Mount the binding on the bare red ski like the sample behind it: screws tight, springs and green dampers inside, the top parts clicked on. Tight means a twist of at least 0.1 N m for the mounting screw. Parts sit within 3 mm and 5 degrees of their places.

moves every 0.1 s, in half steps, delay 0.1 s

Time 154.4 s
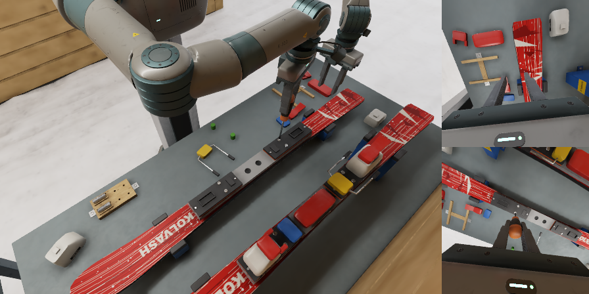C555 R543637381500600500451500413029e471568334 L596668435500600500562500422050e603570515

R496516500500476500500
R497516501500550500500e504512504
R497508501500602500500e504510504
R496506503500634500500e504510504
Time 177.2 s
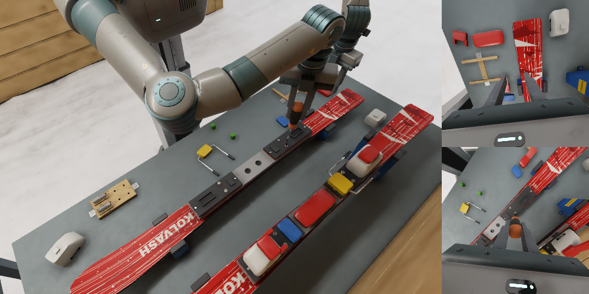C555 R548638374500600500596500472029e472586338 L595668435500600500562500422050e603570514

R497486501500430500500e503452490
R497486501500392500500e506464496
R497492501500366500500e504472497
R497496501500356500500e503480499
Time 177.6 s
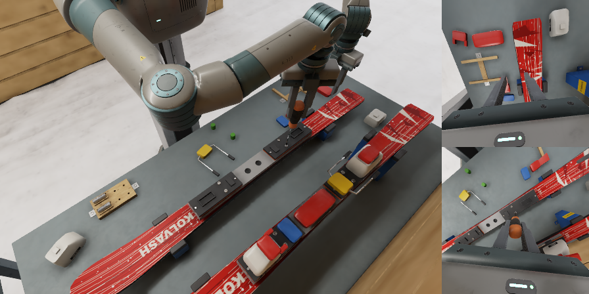C555 R548637374500600500599500514029e472579336 L596668435500600500562500422050e603570515

R497498501500352500500
R497498501500350500500
R497498501500350500500
R496496503500350500500e503482499
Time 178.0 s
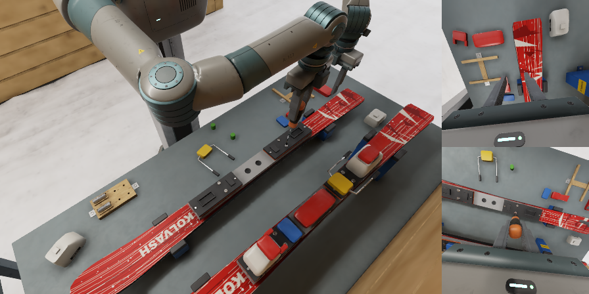C555 R548637374500600500564500577029e472577336 L596668435500600500562500422050e603570514

R496496503501350498500
R496496503501350498500
R497498501501350498500
R495498502500350500500e505486503
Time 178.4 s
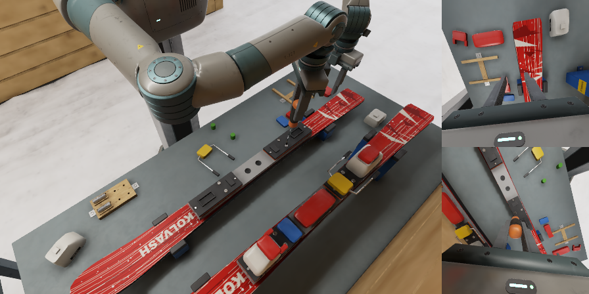C555 R548637374500600500483500599029e472574335 L596668435500600500562500422050e603570515

R496498500498350499500
R495498502498350499500
R496498500501350498500
R496498500500350500500e502490501
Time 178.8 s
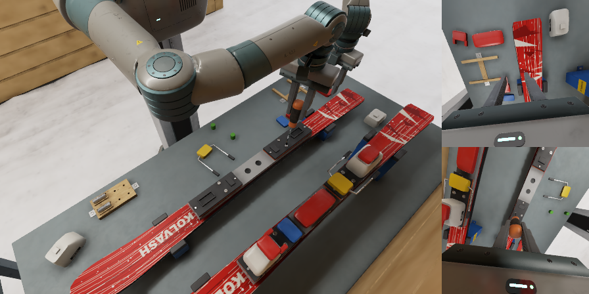C555 R548637374500600500415500552029e472572335 L596668435500600500562500422050e603570514

R496496500500350500500
R496496500500350500500
R496498503501350498500
R497498501501350498500e501488498
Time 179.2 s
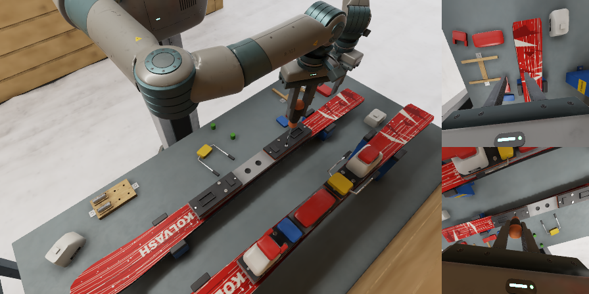C555 R548637374500600500405499469029e472570335 L596668435500600500562500422050e603570514

R496498500501350498500
R496498498500360500500
R496506500500412500500
R497516501500476500500
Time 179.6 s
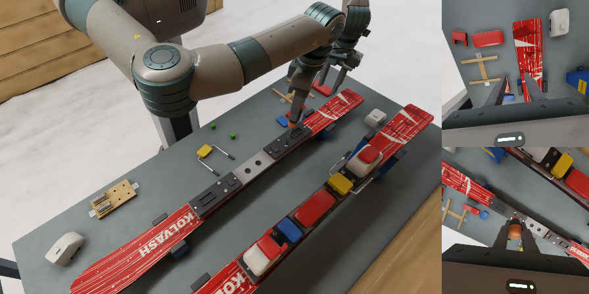C555 R548637374500600500468500405029e472569335 L596668435500600500562500422050e603571515

R496516503500550500500
R497508501500602500500
R497506501500634500500e501510503
R497506501500646500500
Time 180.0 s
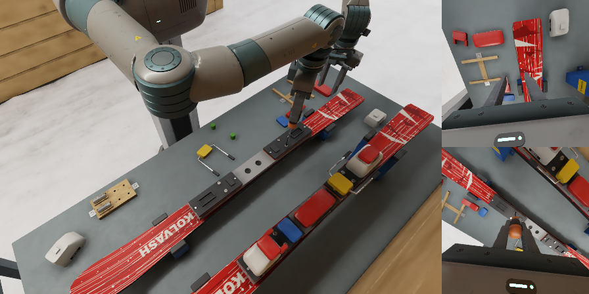C555 R548638374500600500453500412029e472570335 L595668435500600500562500422050e603571515

R497506501500650500500
R497506501500652500500
R497506501500652500500
R497506501500652500500e503516504
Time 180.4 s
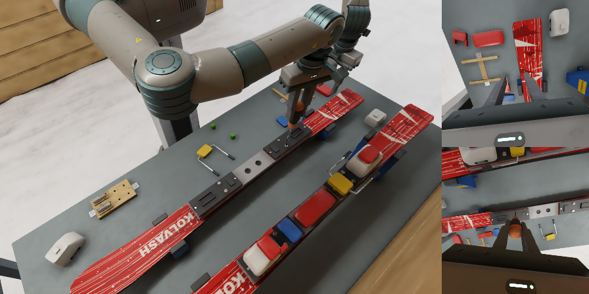C555 R548638374500600500403500475029e472572335 L595668435500600500562500422050e603571515

R498506499500652500500
R498506499500652500500
R496506498500652500500
R496506498500652500500
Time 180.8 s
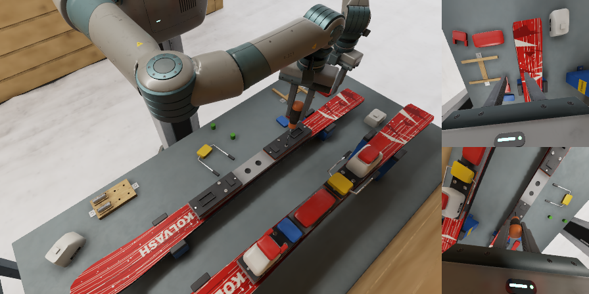C555 R548638374500600500418500557029e472574335 L595668435500600500562500422050e603571515

R496506498500652500500e500520504
R496506498500652500500
R496508498500652500500
R496508498500652500500
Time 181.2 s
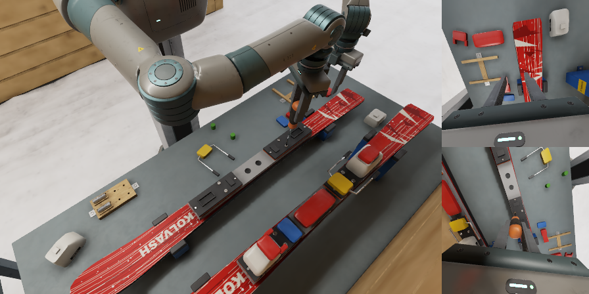C555 R548638374500600500489500599029e472576336 L595668435500600500562500422050e603570515

R496508498500652500500e502522505
R496508498500652500500
R496508498500652500500
R494508499500652500500
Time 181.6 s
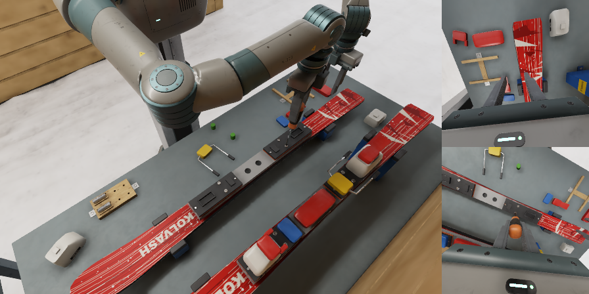C555 R548639374500600500575500566029e472580337 L595668435500600500562500422050e603571514

R494508499500654500500
R494508499500646500500e497526505
R494508499500606500500
hold
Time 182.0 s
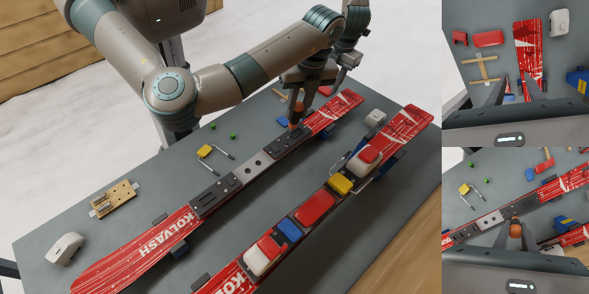C555 R548639374500600500599500488029e472584337 L595668435500600500562500422050e603570514

hold
R496508498500508500500
hold
hold
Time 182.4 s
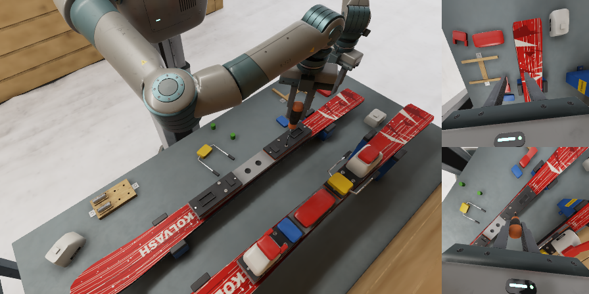C555 R548639374500600500596500473029e472584337 L595668435500600500562500422050e603570514

R496498500500488500500
R496488500500468500500
R497486501500428500500
R497488501500392500500
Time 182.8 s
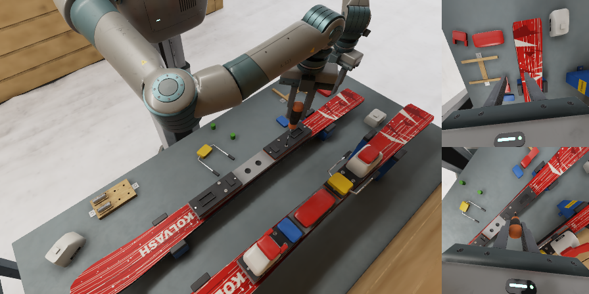C555 R548638374500600500598500478029e472584337 L596668435500600500562500422050e603570514

R497492501500366500500
R497496501500356500500
R497496501500352500500e502474496
R497498501500350500500
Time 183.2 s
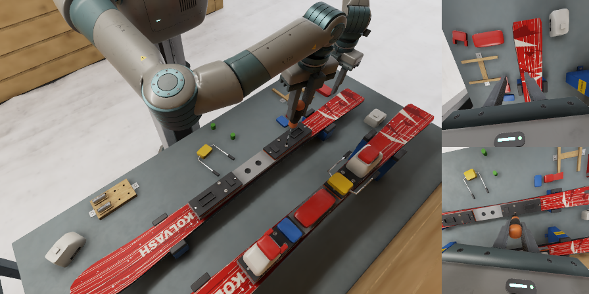C555 R548637374500600500585500553029e472580337 L595668435500600500562500422050e603570515

R497498501500350500500
R497498501500350500500
R496498503500350500500
R495498502500350500500e501482498
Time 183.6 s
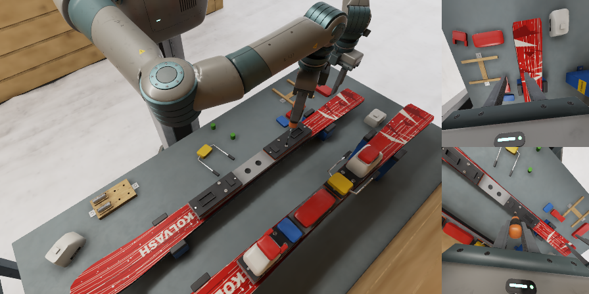C555 R549637374500600500515500599029e473577336 L596668435500600500562500422050e603570515

R495498502501350498500
R496496500501350498500
R495496502500350500500
R495498502500350500500
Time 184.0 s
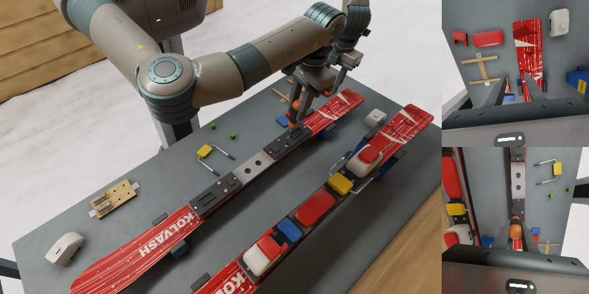C555 R548637374500600500444500583029e472574335 L596668435500600500562500422050e603570515

R496498503500350500500e505488503
R497498501501350498500
R496496500501350498500
R494496499501350498500e499484497
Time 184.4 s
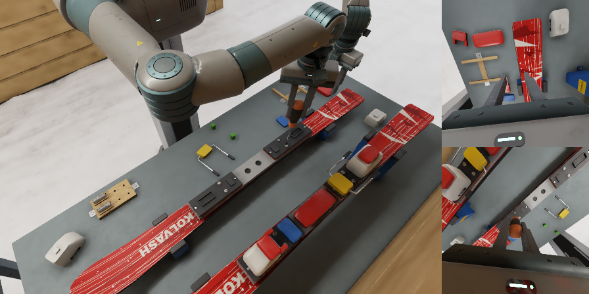C555 R548637374500600500401500512029e472573335 L596668435500600500562500422050e603570515

R496498500498350499500
R496498500498350499500
R497498501500350500500
R496498498500360500500
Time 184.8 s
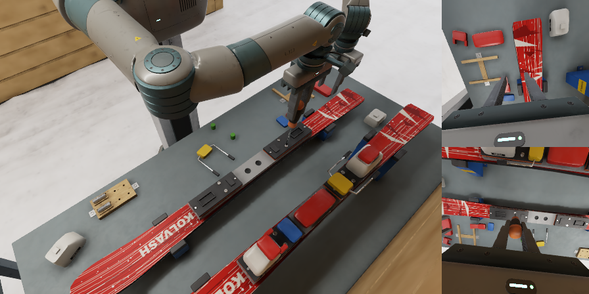C555 R548637374500600500434500425029e472570335 L595668435500600500562500422050e603570515

R496506498500412500500
R496516500501476498500
R497516501500550500500
R497510501500602500500e503510504
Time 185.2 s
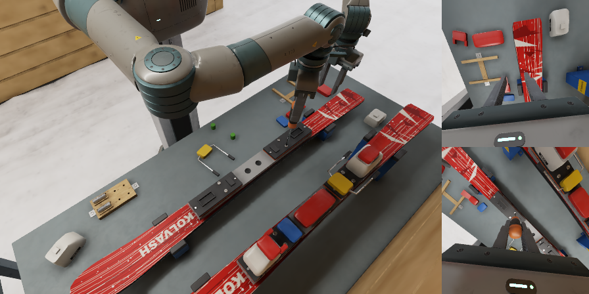C555 R548639374500600500472500404029e472571335 L596668435500600500562500422050e603570515

R497508501500634500500
R497508501500646500500
R497508501500650500500
R497508501500650500500
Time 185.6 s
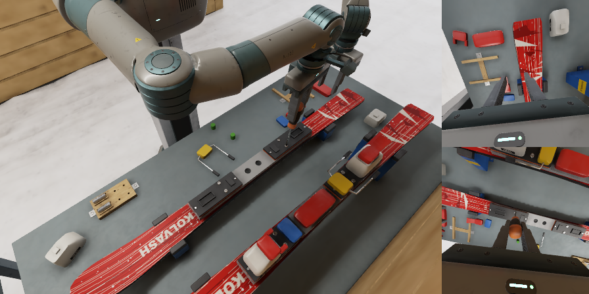C555 R548639374500600500422500438029e472572335 L595668435500600500562500422050e603570514

R497508501500652500500e503516504
R497508501500652500500
R497508501500652500500
R498508499500652500500
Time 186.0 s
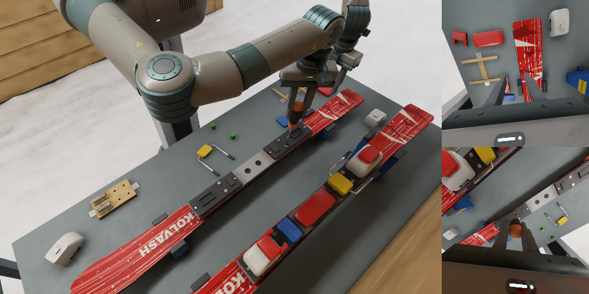C555 R548639374500600500404500528029e472574335 L595668435500600500562500422050e603571515

R498508499500652500500
R498508499500652500500
R498508499500652500500e502518505
R498508499500652500500
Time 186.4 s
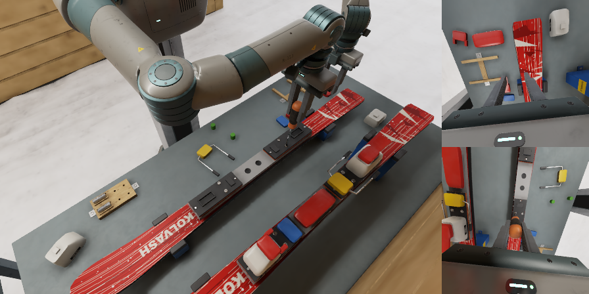C555 R548639374500600500449500586029e472577336 L595668435500600500562500422050e603571515

R496508498500652500500
R496508498500652500500
R496508498500652500500
R496508498500652500500
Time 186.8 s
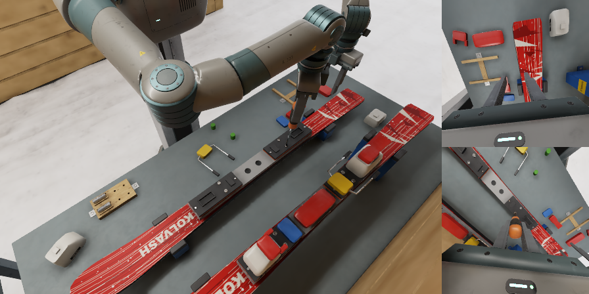C555 R549639374500600500542500591029e472580337 L595668435500600500562500422050e603571514

R495508497500652500500e499526506
R494508499500652500500e499526506
R494508499500652500500e497526505
R494508499500644500500
